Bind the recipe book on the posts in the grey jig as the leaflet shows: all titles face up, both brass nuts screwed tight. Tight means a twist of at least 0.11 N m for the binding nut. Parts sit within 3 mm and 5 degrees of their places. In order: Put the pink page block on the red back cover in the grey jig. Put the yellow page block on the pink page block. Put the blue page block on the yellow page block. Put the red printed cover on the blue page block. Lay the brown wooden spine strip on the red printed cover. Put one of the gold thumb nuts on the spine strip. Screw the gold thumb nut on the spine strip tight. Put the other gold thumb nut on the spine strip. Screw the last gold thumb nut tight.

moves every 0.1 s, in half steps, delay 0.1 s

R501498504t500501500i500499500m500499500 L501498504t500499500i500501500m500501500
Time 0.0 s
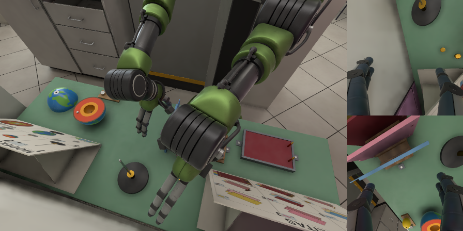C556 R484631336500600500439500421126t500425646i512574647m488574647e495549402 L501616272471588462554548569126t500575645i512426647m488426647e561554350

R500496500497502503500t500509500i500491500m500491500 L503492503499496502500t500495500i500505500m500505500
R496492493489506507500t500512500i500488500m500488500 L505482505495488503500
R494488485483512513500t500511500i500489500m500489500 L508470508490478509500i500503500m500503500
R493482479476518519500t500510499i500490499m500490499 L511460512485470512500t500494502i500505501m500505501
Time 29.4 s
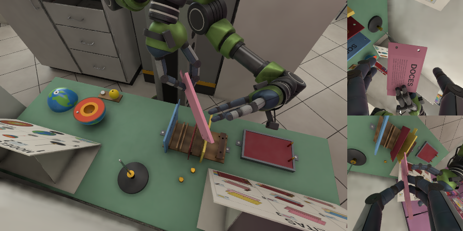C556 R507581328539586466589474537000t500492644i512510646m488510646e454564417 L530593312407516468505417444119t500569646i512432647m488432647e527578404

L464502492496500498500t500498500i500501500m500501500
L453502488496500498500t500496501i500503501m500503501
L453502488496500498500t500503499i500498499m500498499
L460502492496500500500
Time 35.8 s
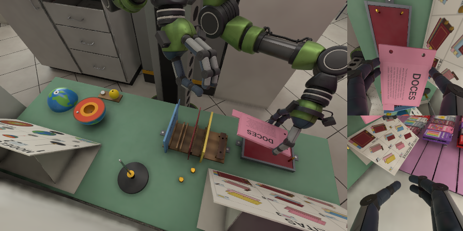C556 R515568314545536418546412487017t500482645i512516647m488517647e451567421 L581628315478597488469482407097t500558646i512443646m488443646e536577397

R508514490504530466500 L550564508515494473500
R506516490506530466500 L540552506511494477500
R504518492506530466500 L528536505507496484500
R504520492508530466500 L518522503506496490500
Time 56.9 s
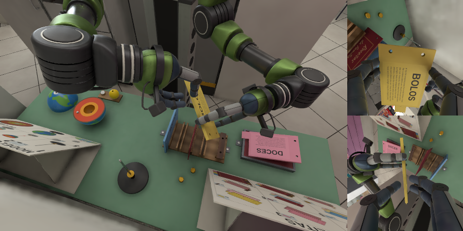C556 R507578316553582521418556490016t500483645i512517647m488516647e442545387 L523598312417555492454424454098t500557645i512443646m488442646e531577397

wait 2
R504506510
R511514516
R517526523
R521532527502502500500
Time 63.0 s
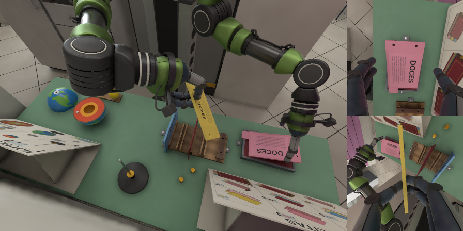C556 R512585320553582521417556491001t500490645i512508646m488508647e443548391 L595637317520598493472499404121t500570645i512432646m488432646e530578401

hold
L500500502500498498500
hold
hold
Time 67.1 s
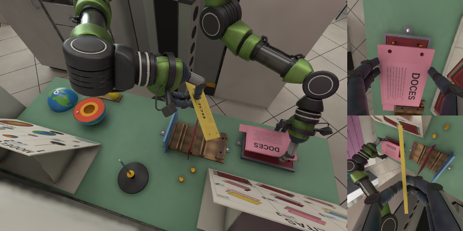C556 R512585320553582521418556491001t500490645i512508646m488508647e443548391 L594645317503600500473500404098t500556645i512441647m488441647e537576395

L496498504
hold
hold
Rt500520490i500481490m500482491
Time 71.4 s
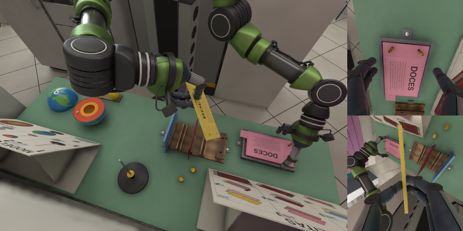C556 R512585320553582521417556491001t500490645i512508646m488508647e443548391 L597648315497600500472499404119t500569645i512432646m488433647e542575391

L432420501485522527500
L424430502483524531500
L420434502482526533500
L420434502484526533500
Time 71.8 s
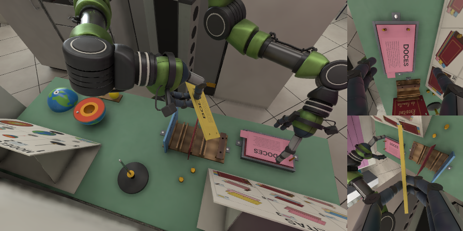C556 R512585320553582521418556491001t500490645i512508646m488508647e443548391 L586634315483598493462487409119t500569645i512432646m488432647e539576394

L420434502484526533500
L420434500482526533500
L420436500482526535500
L420436500482526535500
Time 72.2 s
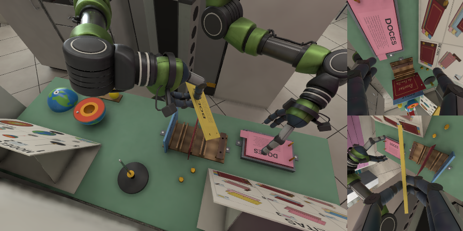C556 R512585320553582521417556491001t500490645i512508646m488508647e443548391 L573624314466593488453472416119t500569645i512432646m488432647e537576395

L420436502484526533500
L420436502484526533500
L422436500482526533500
L422436500482526533500
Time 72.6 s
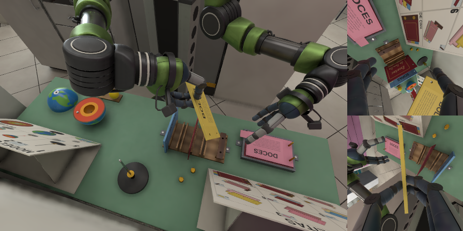C556 R512585320553582521417556491001t500490645i512508646m488508647e443548391 L557611314444582486448452430119t500569645i512432646m488432647e536577396

L422436500482524533500
L426440500483522531500
L432446499485522529500
L444454501487518523500
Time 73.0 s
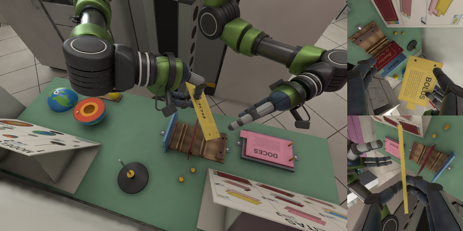C556 R512585320553582521417556491001t500490645i512508646m488508647e443548391 L543600313428568487449435444119t500569645i512432646m488432647e535577395

L454464500489514519500
L466474502493510514500
L478482503496508510500
L488490503
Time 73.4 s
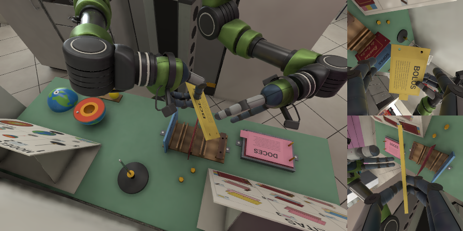C556 R512585320553582521417556491001t500490645i512508646m488508647e443548391 L534593313419558490452425453119t500569645i512432646m488432647e534577395

L494494502498502502500
hold
hold
hold
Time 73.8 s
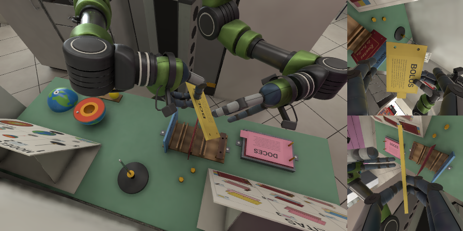C556 R512585320553582521417556491001t500490645i512508646m488508647e443548391 L532592313417556491453424455119t500569645i512432646m488432647e534577394

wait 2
L488506503t500499500m500501500
L476514501
L462522500500500498500
L454526498
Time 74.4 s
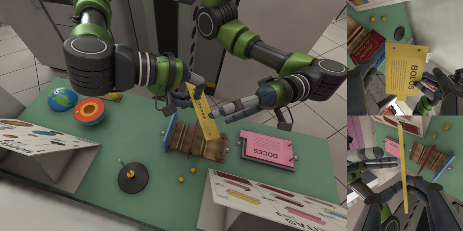C556 R512585320553582521417556491001t500490645i512508646m488508647e443548391 L530594312417556491453424455118t500568645i512432646m488433647e534577395

L460524498500500498500
L472516499
L486506501500500498500
hold
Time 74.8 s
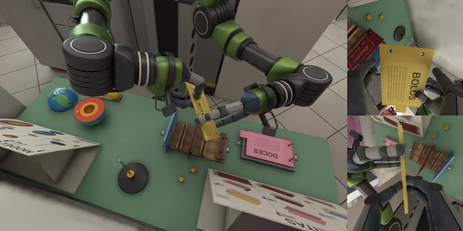C556 R512585320553582521418556491001t500490645i512508646m488508647e443548391 L523598312418557492452425455118t500568645i512432646m488433647e531577397

hold
L500498504t500495500i500505500m500504500
Lt500494500m500505500
Lt500494500i500505500
Rt500519491i500480489m500481491 Lt500494500i500505500m500504500
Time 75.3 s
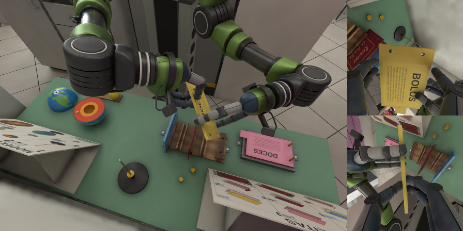C556 R512585320553582521417556491001t500490645i512508646m488508647e443548391 L523598312418557492452425455110t500564645i512436647m488436647e531577397

Lt500494500i500505500m500504500
Lt500494500i500505500m500504500
Lt500499500i500501500m500504500
Lt500494501i500504501
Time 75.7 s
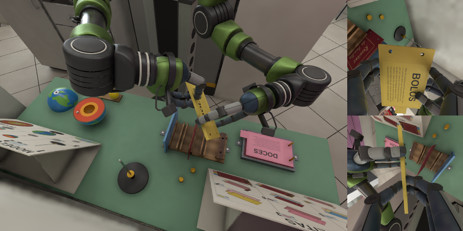C556 R512585320553582521418556491001t500489645i512508646m488507647e443548391 L523598312418557492452425455101t500559645i512440646m488441647e531577397

Lt500484501i500512501m500510501
Lt500473500i500520501m500518501
Lt500471499i500522501m500521501
Lt500471499i500523501m500522501
hold
Li500524501
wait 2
Rt500510496i500490495m500490496
Rt500501500i500499500m500499500
Rt500498500i500501500m500501500
Rt500497500i500503500m500503500
Rt500497499i500503499m500504499
Rt500495499i500506499m500508499
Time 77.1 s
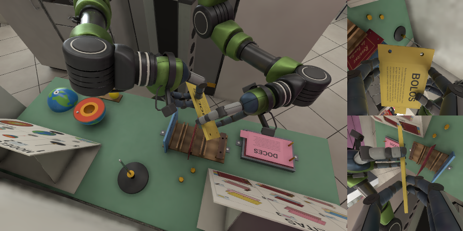C556 R512585320553582521418556491006t500486646i512510647m488510647e443548391 L523598312418557492452425455098t500556645i512441646m488441646e531577397

Rt500496500i500506500
Rm500505500
hold
hold
R496492500
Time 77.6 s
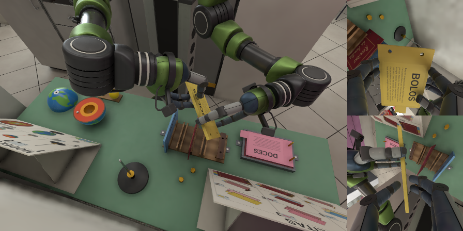C556 R512585320553582521418556491017t500482645i512516646m488517646e443548391 L523598312418557492452425455098t500556645i512441646m488441646e531577397

R490482494
R483474489 L508500504502498498500
R479470487 L522504505506492492500
R478480493496502504500 L544510508509486484500
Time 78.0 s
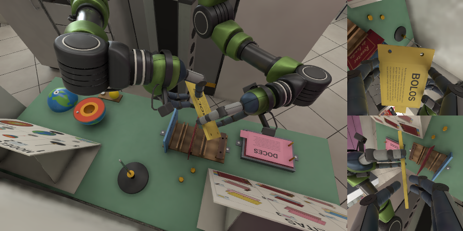C556 R510582319553582521418556492017t500482645i512516646m488517646e443547390 L524598312419558491452425454098t500556645i512441646m488441646e531577397

R478498503492508510500 L565516509513480475500
R479524517491514516500 L579518510515476471500
R483544527489518521500 L583520512516474467500
R486556535487518525500 L585522512516474467500
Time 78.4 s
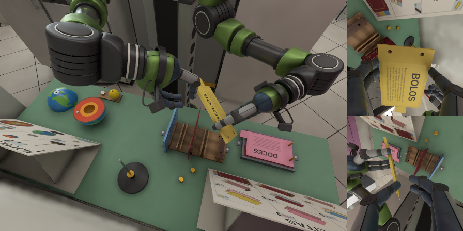C556 R506583319549586515414550494017t500482645i512516646m488517646e442550392 L536602313429570487448437443098t500556645i512441646m488441646e532577398

R488562537485518525500 L585524510516474467500
R490564537485518525500 L585528510516474467500
R490564537485520525500 L584532508516474467500
R490564537485520525500 L584540508516474467500
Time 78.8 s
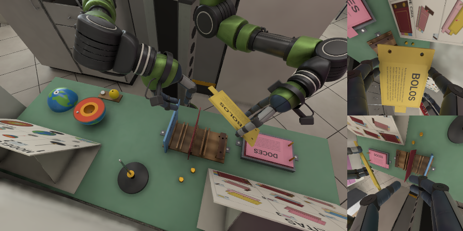C556 R504595324536593502407536501017t500482645i512516646m488517646e441560403 L552607314447583485448454428098t500556645i512441646m488441646e533577399

R488564537485520525500 L584550508518474467500
R490564539487518525500 L585560510518472467500
R490564539487518523500 L583572510516472467500
R490566537485518523500 L581582510516474467500
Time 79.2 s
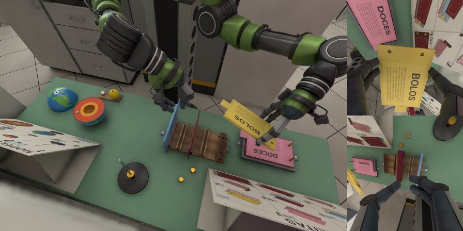C556 R502606330521597491403522509017t500482645i512516646m488517646e441567415 L567617315466593488453472416098t500556645i512441646m488441646e534577398

R490566537485520525500 L580588508516476467500
R490562535485518525500 L578588508517476469500
R492558534487518523500 L572584507515478471500
R491550530489514519500 L562574507511480473500
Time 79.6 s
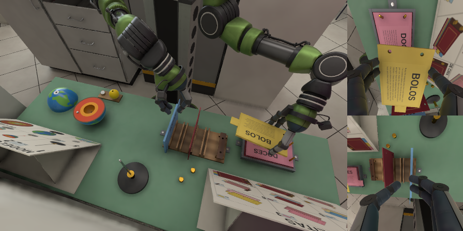C556 R500617335507598482402511518017t500482645i512516646m488517646e440571425 L580631316483598493462487409098t500556645i512441646m488441646e535577397

R493542524491512514500 L550560506509484478500
R493532518493510512500 L536544504507488484500
R497522514494506508500 L524528503505492488500
R496512510 L512516503
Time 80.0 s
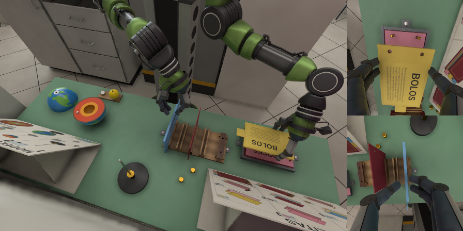C556 R498625339495597476404501526017t500482645i512516646m488517646e440573431 L591643317498600499471499404098t500556645i512441646m488441646e537576395

R498504506498502502500 L506506504
hold
L500498502
hold
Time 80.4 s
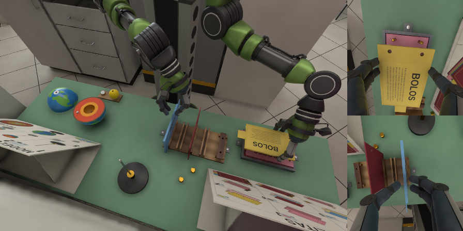C556 R498627340493597475404500528017t500482645i512516646m488517646e440574432 L593645317500600500472500404098t500556645i512441646m488441646e537576395

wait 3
R498510504 L510498500
R500524504 L520500495502500502500
R500540504 L526500493
R502548502 L522502493
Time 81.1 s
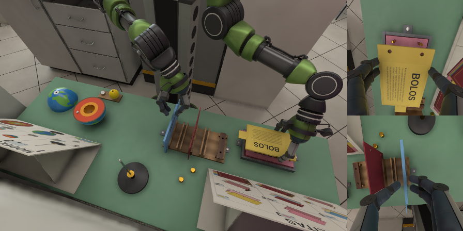C556 R498628340493597475404500527017t500482645i512516646m488517646e440574432 L594645317500600500472500404098t500556645i512441646m488441646e539576394

R500542502 L514502497502500502500
R500528502t500504500i500497500m500496500 L506504500
R498512502t500505500i500496500 L500504502
Rm500495500 L498504502
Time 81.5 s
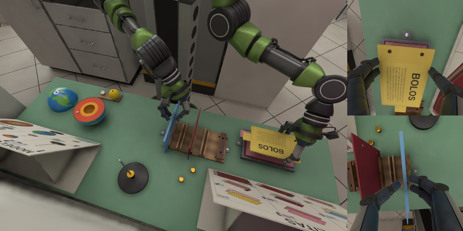C556 R499636339493597475404500527016t500483645i512516646m488516646e440573432 L597646315499600502472501404098t500556645i512441646m488441646e542575391

Rt500505500i500496500m500495500 L498506502
Rt500505500i500496500m500495500 L500508502
Rt500505500i500496500m500495500 L500512502
Rt500499500i500496500m500499500 L500516504
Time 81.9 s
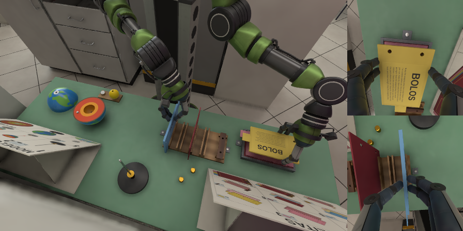C556 R498636340493597475404500527005t500489646i512511646m488511647e440573432 L597648315499600502472501404098t500556645i512441646m488441646e542575390

Rt500504498i500497499m500496499 L498518504
Rt500513493i500491496m500490495 L498520504
Rt500522488i500486493m500484492 L498520502
Rt500523487i500484492m500483491 L498518502
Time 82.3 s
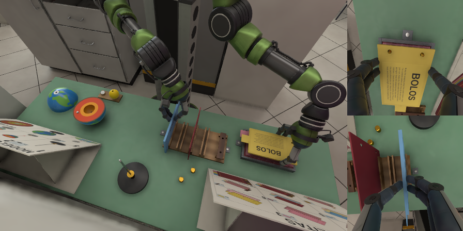C556 R499636340493597475404500527003t500489645i512510646m488510647e440573432 L597651315499600502472501404098t500556645i512441646m488441646e543574390

Rt500521488 L498514502
Rt500521489
hold
hold
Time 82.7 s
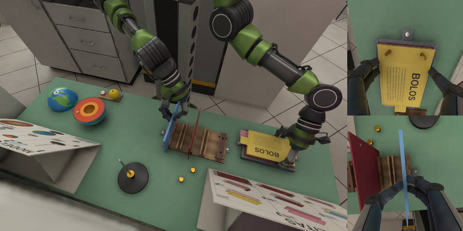C556 R498637340493597475404500527001t500491644i512509646m488509646e440573432 L597654315498600502472501404098t500556645i512441646m488441646e544574389

Lt500479500i500518501m500517501
Lt500493501i500506501m500506501
Lt500501500i500499500m500499500
Lt500502500i500498500m500498500
Lt500503500i500497500m500497500
